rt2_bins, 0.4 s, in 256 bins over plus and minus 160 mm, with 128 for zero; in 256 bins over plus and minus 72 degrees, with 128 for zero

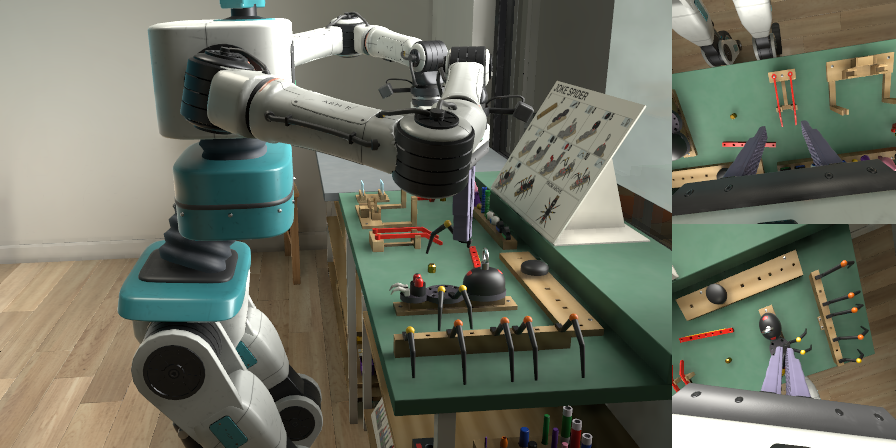R 409 -137 145, 1 0 -100, -46 -89 0, 7. L 410 192 137, 0 0 -100, -2 100 0, 64. Base. Camera 161 -1146 497, 4 95 -31, 100 -5 -2

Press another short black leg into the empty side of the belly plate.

0 105 163 97 128 128 61 255 128 128 128 128 128 128 128 128 128 128
